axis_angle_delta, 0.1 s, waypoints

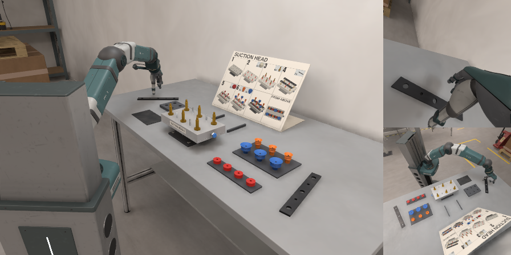R 800 -129 58, 0 0 -100, 98 -19 0, 64, tips 15 -6 125, 17 102 125, 5 45 87. Base. Camera -639 -385 511, 90 4 -43, 4 -100 -1

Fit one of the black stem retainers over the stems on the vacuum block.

position: -0.1 0.0 0.0; rotation: -0.47 -0.41 0.78 0.4; gripper: 6.9; thumb: 0.0 -0.6 -0.1; index: -0.3 0.3 -0.2; middle: 0.1 -0.1 -1.1
base: 0.1 0.0 -0.1
